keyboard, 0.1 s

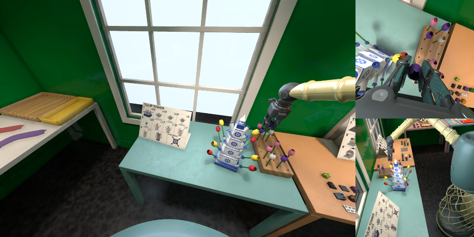R 548 483 566, 11 98 15, 97 -7 -23, 27. Base. Camera 793, 0 61 79, 100 0 0

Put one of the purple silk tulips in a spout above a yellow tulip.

> a18 r17 s13 i1 l2 x3
